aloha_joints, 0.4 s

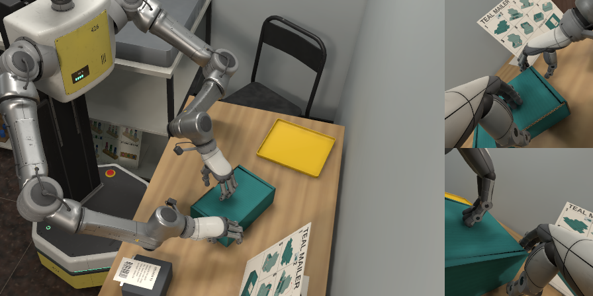R joints 51 44 -76 72 -23 2 103, 750 -110 809, 24 38 -89, 75 51 42, 62, tips 12 12 134, 25 90 135, 7 90 136, -12 91 131. L joints 56 28 -69 104 29 -84 77, 637 -7 854, -6 0 -100, -99 11 6, 54, tips 13 -16 134, 25 -86 136, 6 -86 136, -11 -86 131. Torso joints 718. Base. Camera 1197 -904 2137, -36 60 -72, 83 56 5
[0.983, 0.484, -1.207, 1.810, 0.501, -1.460, 1.352, 0.52, 0.013, -0.016, 0.134, 0.025, -0.086, 0.136, 0.006, -0.086, 0.136, -0.011, -0.086, 0.131, 0.883, 0.772, -1.331, 1.262, -0.401, 0.044, 1.804, 0.60, 0.012, 0.012, 0.134, 0.025, 0.090, 0.135, 0.007, 0.090, 0.136, -0.012, 0.091, 0.131, 0.718, 0.000, 0.000, 0.000]

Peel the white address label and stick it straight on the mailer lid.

[1.029, 0.593, -1.184, 1.842, 0.636, -1.313, 1.128, 0.47, 0.013, -0.019, 0.134, 0.025, -0.084, 0.136, 0.006, -0.084, 0.135, -0.011, -0.084, 0.131, 0.972, 0.965, -1.406, 1.451, -0.368, 0.028, 1.885, 0.60, 0.012, 0.012, 0.134, 0.025, 0.090, 0.135, 0.007, 0.090, 0.136, -0.012, 0.091, 0.131, 0.717, 0.000, 0.000, 0.000]
